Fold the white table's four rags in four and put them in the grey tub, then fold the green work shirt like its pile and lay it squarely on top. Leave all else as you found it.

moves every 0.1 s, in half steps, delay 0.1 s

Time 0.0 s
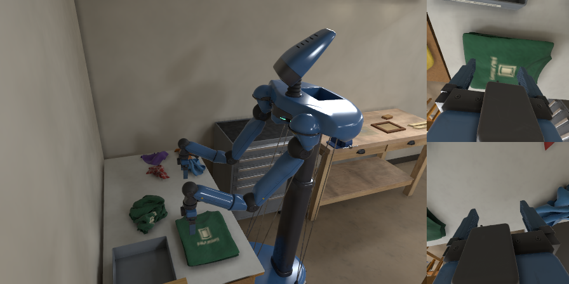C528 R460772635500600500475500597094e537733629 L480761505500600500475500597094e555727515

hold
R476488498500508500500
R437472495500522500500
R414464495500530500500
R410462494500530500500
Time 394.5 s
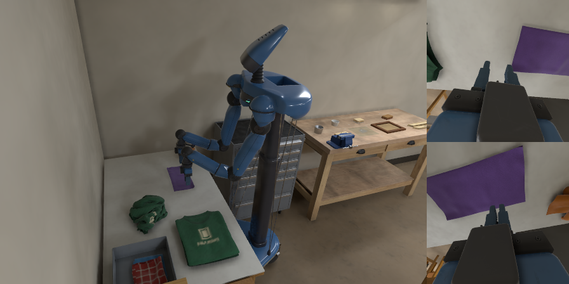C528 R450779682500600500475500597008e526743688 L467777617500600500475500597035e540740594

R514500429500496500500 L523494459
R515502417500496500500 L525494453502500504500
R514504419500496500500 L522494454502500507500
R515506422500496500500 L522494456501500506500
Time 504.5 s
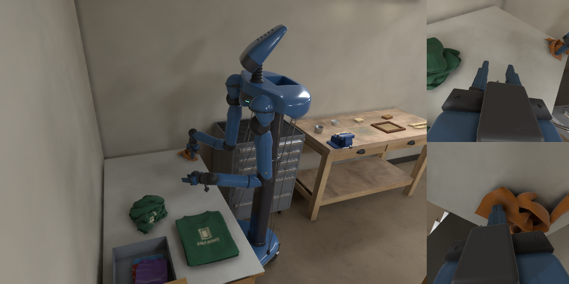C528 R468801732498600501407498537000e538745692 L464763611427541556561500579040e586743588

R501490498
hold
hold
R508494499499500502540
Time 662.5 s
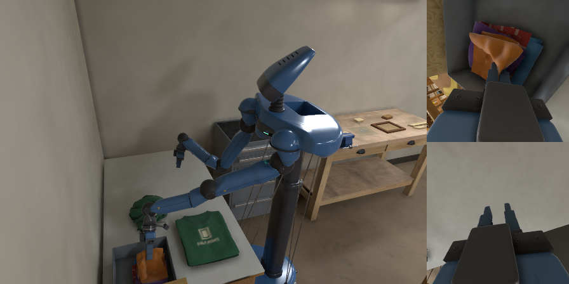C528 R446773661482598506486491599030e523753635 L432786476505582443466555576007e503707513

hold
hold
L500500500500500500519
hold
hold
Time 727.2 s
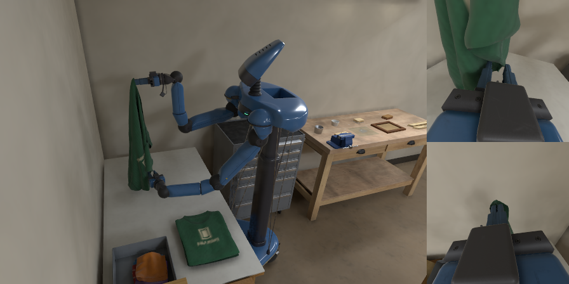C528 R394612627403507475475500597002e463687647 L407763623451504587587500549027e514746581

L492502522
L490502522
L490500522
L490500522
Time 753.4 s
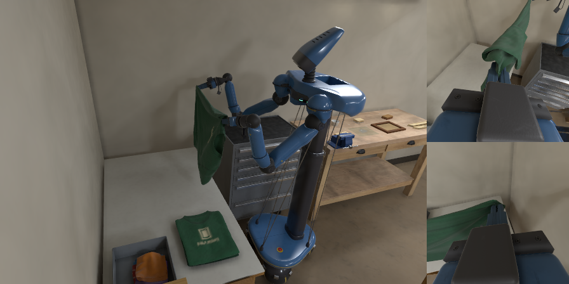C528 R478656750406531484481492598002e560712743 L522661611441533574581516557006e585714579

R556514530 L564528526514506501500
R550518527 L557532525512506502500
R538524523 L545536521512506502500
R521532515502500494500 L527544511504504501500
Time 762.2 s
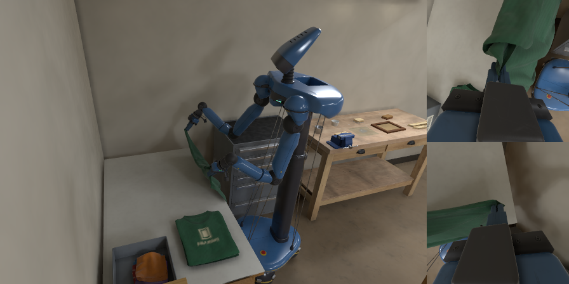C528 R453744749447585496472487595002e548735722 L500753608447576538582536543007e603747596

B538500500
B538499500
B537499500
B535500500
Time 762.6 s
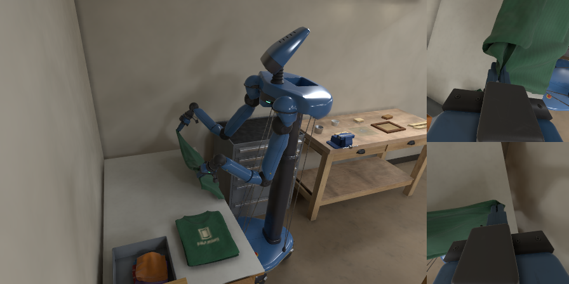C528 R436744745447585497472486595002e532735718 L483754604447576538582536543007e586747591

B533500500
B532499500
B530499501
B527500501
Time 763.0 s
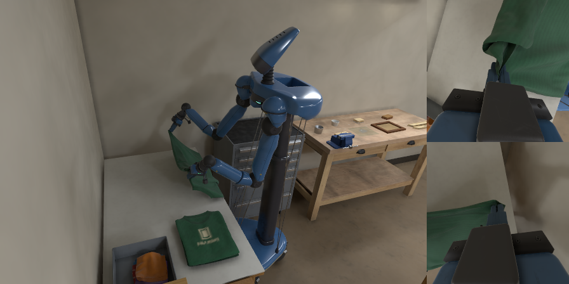C528 R422744742447585496472486595002e517735714 L469754600447576538582536543007e572747588

B524500500
B521500500
B518500500
B514500500
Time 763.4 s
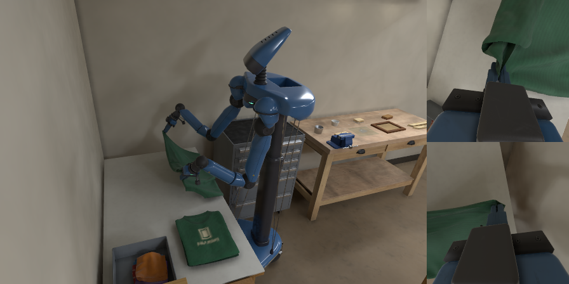C528 R412744739447585496472487595002e506735712 L459754598447576538582536544007e561747585

B511500500
B507500500
hold
hold
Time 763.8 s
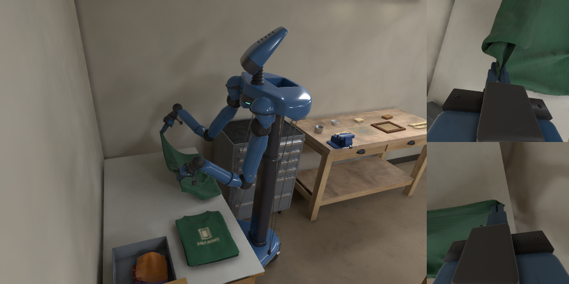C528 R408744738447585496472486595002e501735710 L455754597447576538582536544007e556747584

hold
hold
R500504500 L500504500
R498518499e500518500 L498518499e500518500
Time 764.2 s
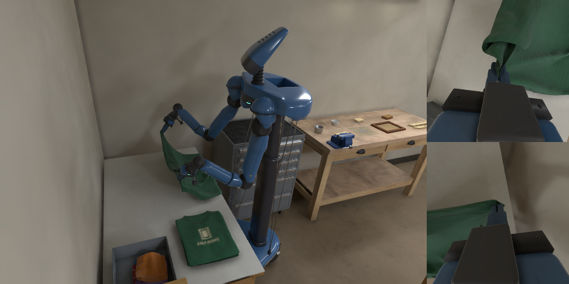C528 R408744738447585496472486595002e501735710 L455753597447576538582536544007e556747584

R498532499e499536502 L498534499e498536499
R500544500e500544500 L500544500e500544500
R500550500e504544498 L500550500e504542501
R502546501e503542500 L502546501e504540501
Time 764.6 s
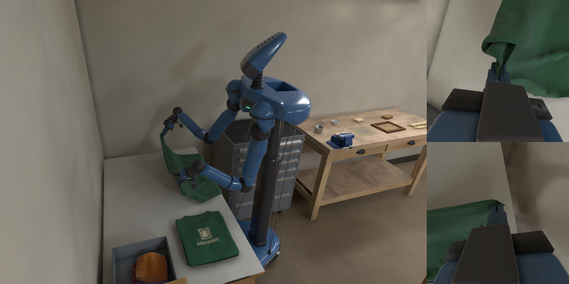C528 R408752738447585496472487595002e502741710 L455762597447576538582536544007e557753584

R502540501e500540500 L503540500e500540500
R500538500e500540500 L501538498e500540500
R500540500e500540500 L500540500e500540500
R500536500e499538502 L500536500e497540500
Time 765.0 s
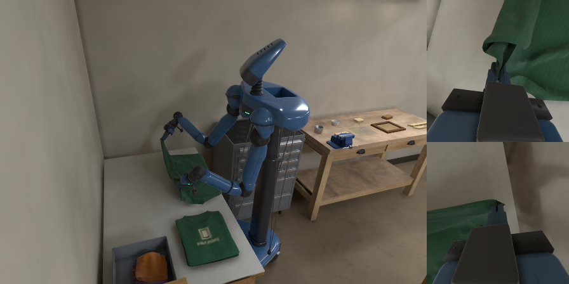C528 R408762738447585496472486595002e502751710 L455772597447576538582536544007e557762584

R500524500e495534503 L500524500e493538499
hold
hold
hold
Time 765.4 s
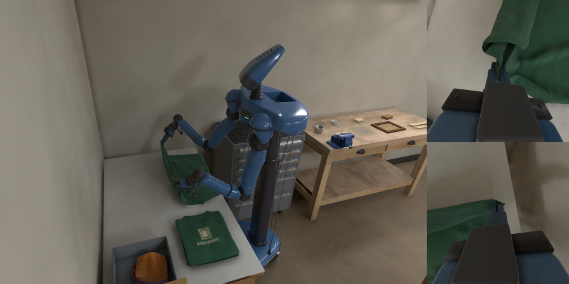C528 R408766738447585496472486595002e501757710 L455776597447576538582536544007e556769584

hold
hold
hold
hold
R484506495502500491500 L488506496496502489500
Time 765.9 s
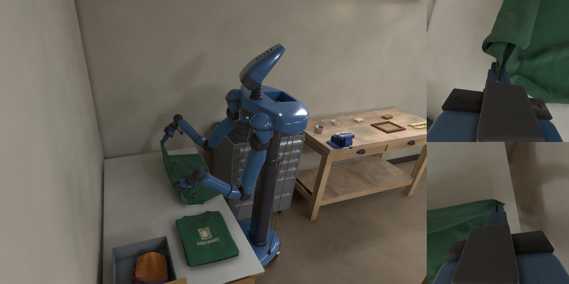C528 R408766738447585496472486595002e501757710 L455776597447576538582536544007e556769584

R468514489504502485500 L475512490492504478500
R460518486504502483500 L466514488490506474500
R459520487504502483500 L464516487490506474500
R460516489504502483500 L467514486490504474500
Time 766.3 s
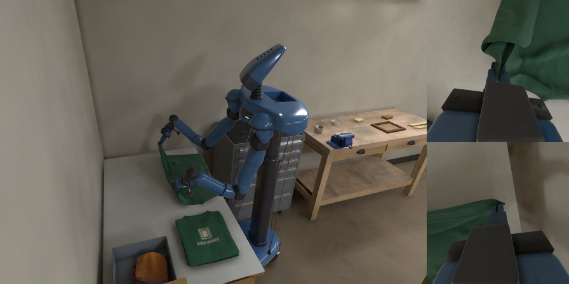C528 R403769736455589498472487595002e495753710 L450778595458584535588527540007e545766583

R463514488504500483500 L472510487490504474500
R465514489505500484500 L472510487490506474500
R463516488505502484500 L470512486490506474500
R462516487504502483500 L469510488490506474500
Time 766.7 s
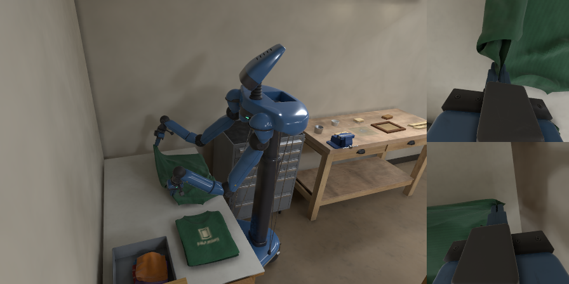C528 R394773734468595502470488595002e484745709 L443781592477593530593512535007e529760582

R466514488504500483500 L470510489490504477500
R479508494503500490500 L482504493493502487500
L495500496
R503496500
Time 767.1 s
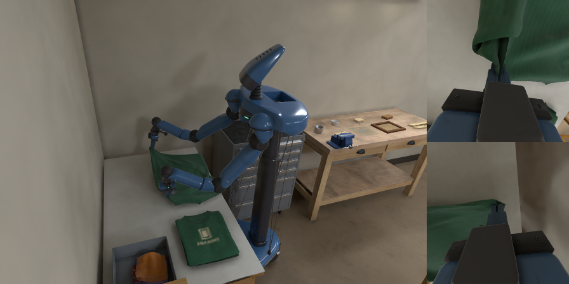C528 R387776731479598505470489595002e475736708 L437783590494597525595498531007e517752582

L503498500500500500500
hold
L500500500
hold
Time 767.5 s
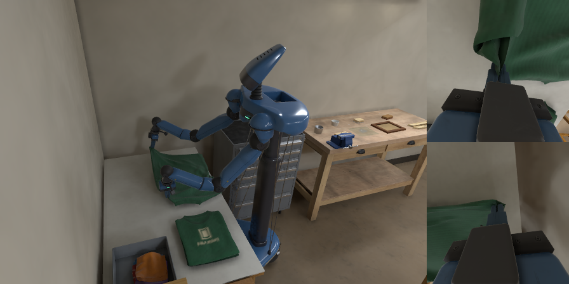C528 R387775731479598505470489595002e475736708 L438783590494597524595498531007e516752582

hold
hold
hold
hold
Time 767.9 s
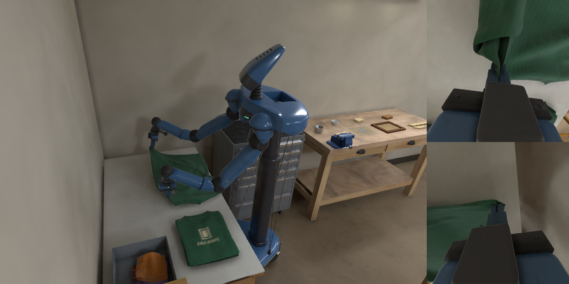C528 R387776731479598505470489595002e475736708 L437783590494597524595498531007e516752582

hold
hold
hold
hold
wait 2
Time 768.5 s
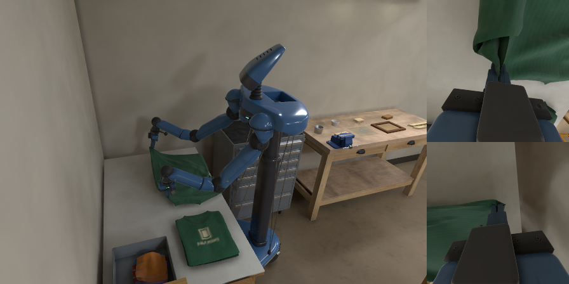C528 R387776731479598505470489595002e475736708 L437783590494597524595498531007e516752582

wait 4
R498502499 L498500499
R488518498500500503500 L490508497497500503500
R478536495499500504500 L482518493494498508500
R478540495499500504500 L481522495494498508500
R484534497499500504500 L484522495494500508500
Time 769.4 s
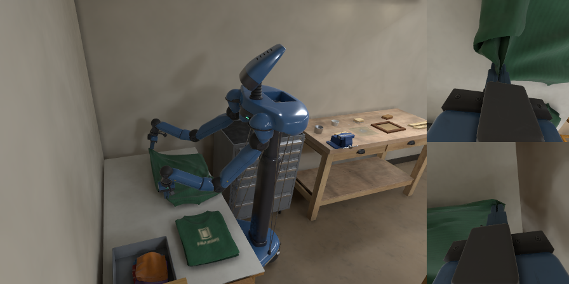C528 R384780731477597504470489595002e474735708 L435785589491597522595501532007e516752582

R493526499499500507500 L488518496492500509500
R500520500499500507500 L494516498491498511500
R512514504498500506500 L496514499489496520500
R522510508499500504500 L498514499489496527500
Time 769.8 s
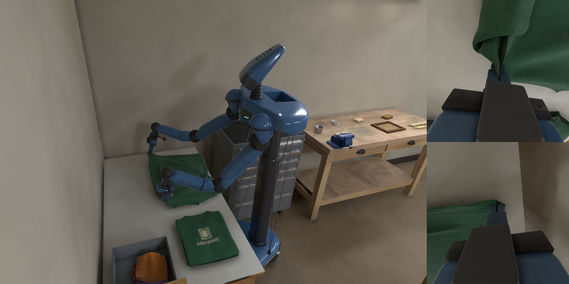C528 R382786730473596504471488595002e475737708 L432790588485597517594509532007e518754583

R535506511499498504500 L500512500487498528500
R541506513499498504500 L502510501487498528500
R541510513499500504500 L503508500490496528500
R536512509499500504500 L504508501491496527500
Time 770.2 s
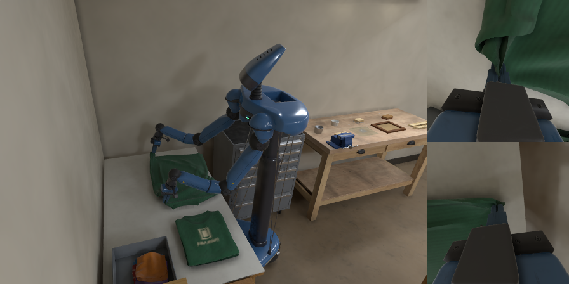C528 R389788733470595503470488595002e483744708 L432793588465593507589531532007e530760585

R532514508499500504500 L504508501490498525500
R531514510 L504508501490498525500
R531516510499500502500 L507508501490498525500
R532520508497500503500 L509508502491496524500
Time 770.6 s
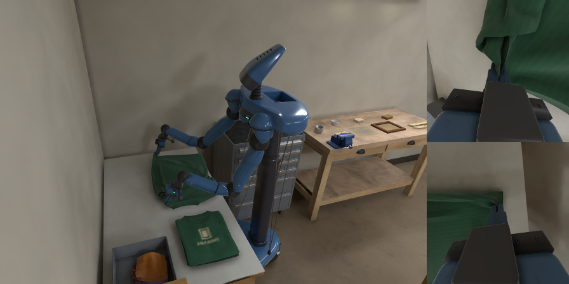C528 R396791735467594502471488595002e490751708 L433794588447585500581550531007e541765587

R529520508499500504500 L509506502491496524500
R528520507499500504500 L509504502491498524500
R517512504 L507504501494500513500
hold
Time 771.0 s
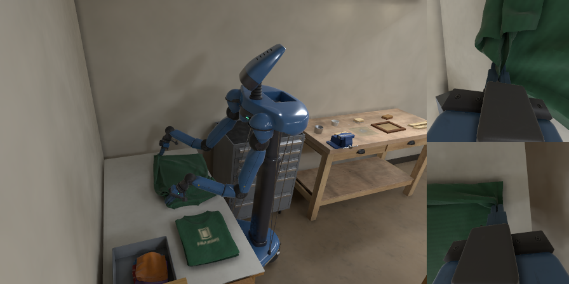C528 R403796736464593501471488595002e497756708 L435796589433574493570566529007e553768587

hold
L498498499499500502500
R500500500 L500498500
hold
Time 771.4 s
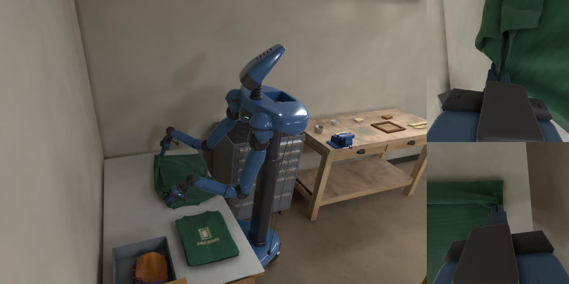C528 R404796736464593501471488595002e498756708 L435796589432573492568567528007e554768587

hold
hold
hold
hold
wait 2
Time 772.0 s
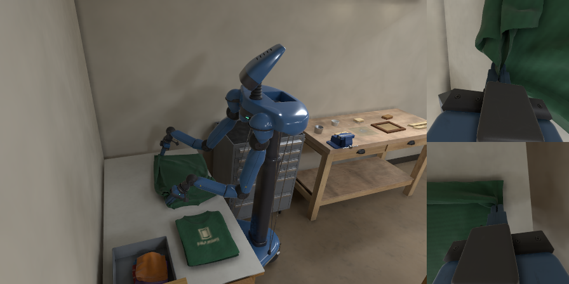C528 R404796736464593501471488595002e498756708 L435796589432573492568567528007e554768587

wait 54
L500500500500500500521
hold
hold
hold
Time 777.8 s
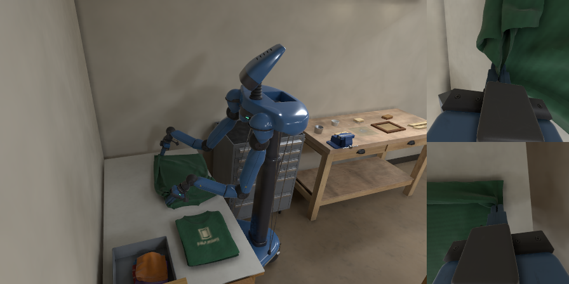C528 R404796736464593501471488595002e498756708 L435796589432573492568567528010e554768587

hold
hold
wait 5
L523482488501500496517
L544464477501500493500
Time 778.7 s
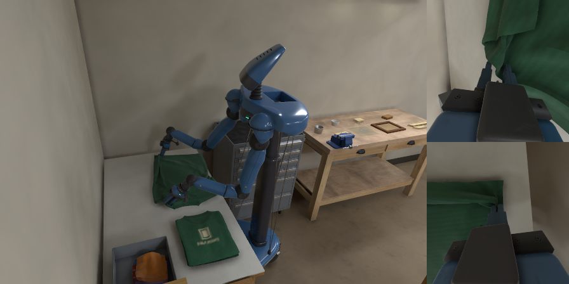C528 R404796737464593501471488595002e498756708 L436796589432573492569567528027e554768587

L545460480503498490500
L536464491507494488500
L527466499510488485500
L522466502511484480500
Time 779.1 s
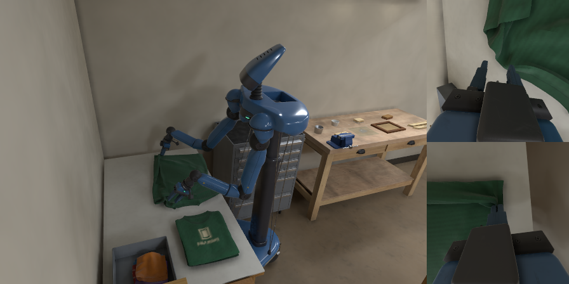C528 R404796736464593501471488595002e498756708 L445787585438578493573560533044e557769586

L517466504512482479500
L515468504513480477500
L513470503513480477500
L512470504515480479500
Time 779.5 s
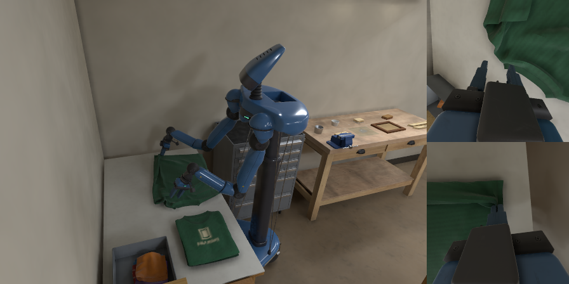C528 R404796737464593501471488595002e498756708 L449780586452588493575545548044e548767587

L507472503512476482500
L502472504510474488500
L500472510509472495500
L497472516510472500500
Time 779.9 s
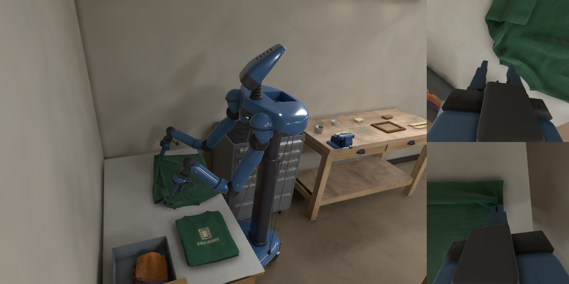C528 R404796736464593501471488595002e498756708 L450774587463593494569531565044e538764587

L495472522510472503500
L491472527511472506500
L489474532512472507500
L488474537513472506500
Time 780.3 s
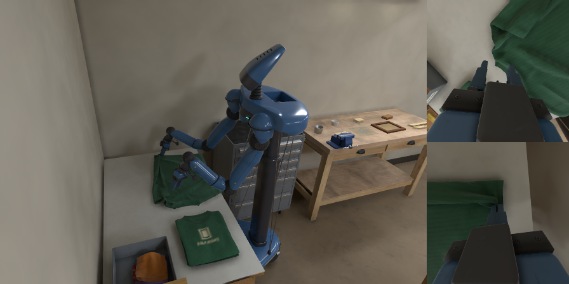C528 R404796736464593501471488595002e498756708 L448768592462592493552527581044e534762589

L487474541515474504500
L488476544516474503500
L485478550519474502500
L484478554519474505500
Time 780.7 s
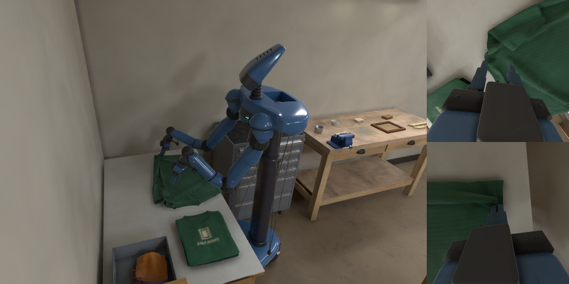C528 R404796736464593501471488595002e498756708 L446763602460592496533518593044e530760593

L482478557521476506500
L481478559522476505500
L481480562523476498500
L485482560519478492500
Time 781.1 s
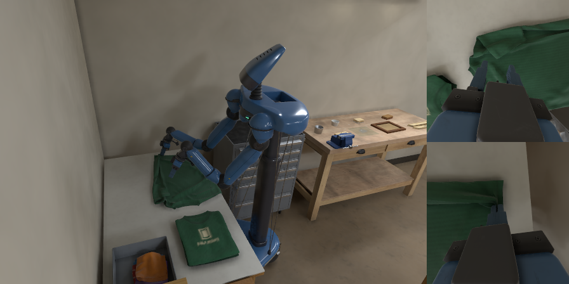C528 R404796736464593501471488595002e498756708 L441758615458591502513504599044e526757597

L491488536512486494500
L496496512
hold
hold
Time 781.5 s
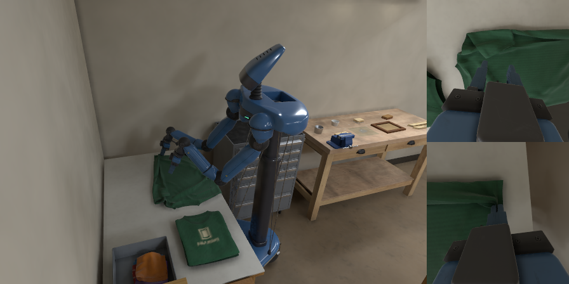C528 R404796737464593501471488595002e498756708 L439756621461592506505496600044e521754601

hold
hold
hold
L500500500
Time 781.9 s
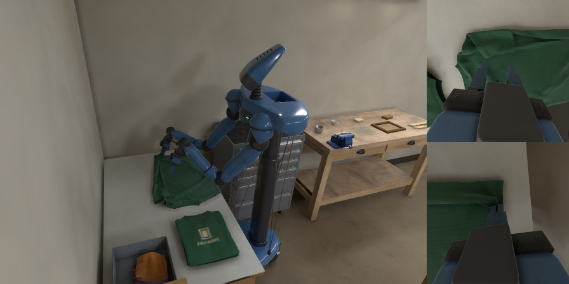C528 R404796736464593501471488595002e498756708 L439756621460592506505496600044e521754600

hold
hold
L488520496500490490494
L478540492501478483500
L475548493502474481500
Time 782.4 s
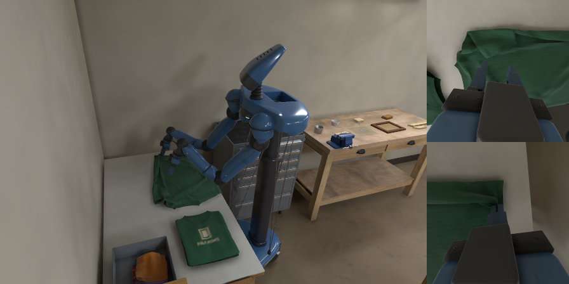C528 R404796736464593501471488595002e498756708 L438759621465593504499496600044e520753600

L477550494501476483496
L479552494499476482500
L482550493501474480500
L487552494502474481500
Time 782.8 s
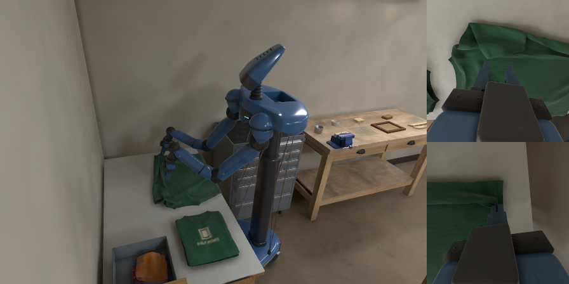C528 R404796736464593501471488595002e498756708 L433771619479598499479497598036e515750601

L488554496501476483500
L488556496503478484500
L490558497504480485500
L491560498506480487500
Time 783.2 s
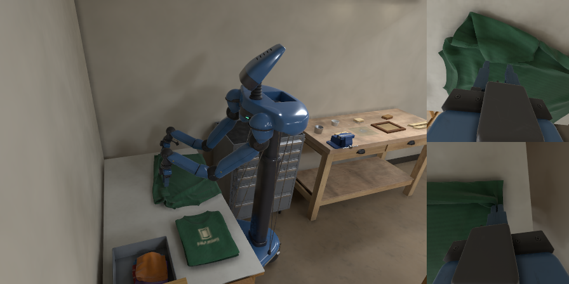C528 R404796737464593501471488595002e498756708 L430783618493600498462499592036e510745601

L496556499506482487500
L498534499503490493500
hold
hold
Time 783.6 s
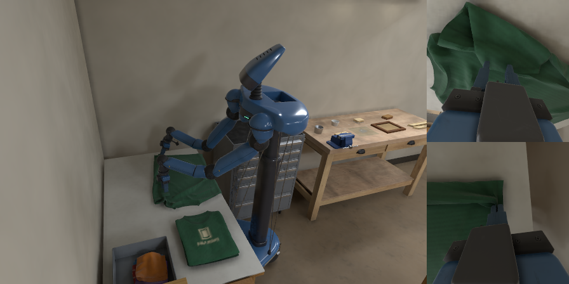C528 R404796736464593501471488595002e498756708 L429793618501600500452500588036e506742600

hold
hold
L500500500
L500508500
L500520500
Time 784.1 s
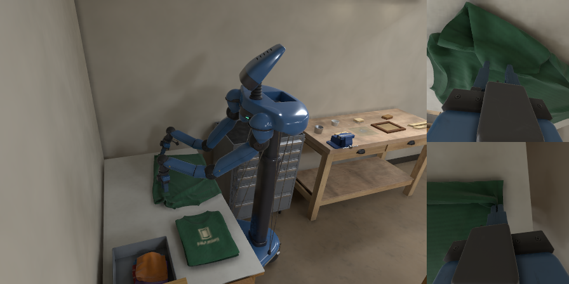C528 R404796737464593501471488595002e498756708 L429793618500600501452500588036e506742600

L500528500
L500530500
L502522501
L502510501
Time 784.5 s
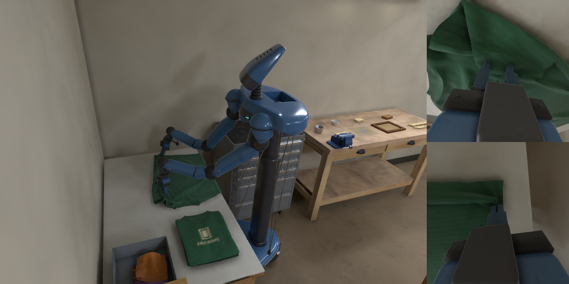C528 R404796737464593501471488595002e498756708 L429799618500600500452500588036e506742600

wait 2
L500500500500500500497
L500502500
hold
L500502500
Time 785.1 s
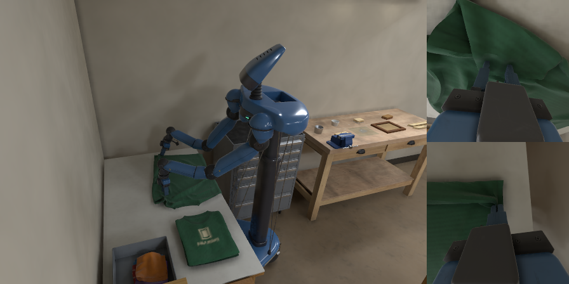C528 R404796736464593501471488595002e498756708 L429800618500600500452500588036e506742600

L500504500500500500497
hold
L500502500500500500497
hold
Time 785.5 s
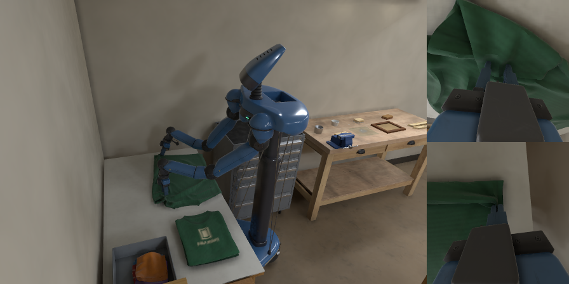C528 R404796737464593501471488595002e498756708 L429800618500600500452500588028e506742600

L500504500500500500497
hold
L501504498500500500497
hold
